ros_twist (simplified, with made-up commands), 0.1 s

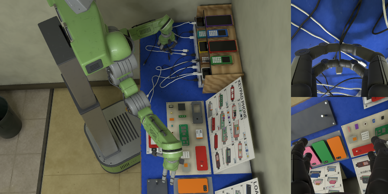R 98 -601 1007, 0 0 -100, 70 71 0, 126, tips 18 -74 147, 18 74 147, -18 74 147, -18 -74 147. L 472 100 845, 9 6 -99, 99 -9 8, 0, tips 18 8 130, 18 -6 130, -18 -7 130, -18 7 130. Base. Camera -124 -968 2527, 17 44 -88, 88 -47 -6

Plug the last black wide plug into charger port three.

right_twist: {linear: {x: 0.000, y: 0.000, z: 0.000}, angular: {x: 0.00, y: 0.00, z: 0.00}}
right_gripper: {position: 0.126}
right_thumb: {thumb_x: 0.000, thumb_y: 0.000, thumb_z: 0.000}
right_index: {index_x: 0.000, index_y: 0.000, index_z: 0.000}
right_middle: {middle_x: 0.000, middle_y: 0.000, middle_z: 0.000}
right_ring: {ring_x: 0.000, ring_y: 0.000, ring_z: 0.000}
left_twist: {linear: {x: 0.060, y: 0.017, z: -0.003}, angular: {x: -0.01, y: 0.00, z: 1.37}}
left_gripper: {position: 0.000}
left_thumb: {thumb_x: 0.000, thumb_y: 0.030, thumb_z: 0.020}
left_index: {index_x: 0.000, index_y: -0.039, index_z: 0.025}
left_middle: {middle_x: 0.000, middle_y: -0.039, middle_z: 0.030}
left_ring: {ring_x: 0.000, ring_y: 0.039, ring_z: 0.030}
cmd_vel: {linear: {x: 0.000, y: 0.000}, angular: {z: 0.00}}
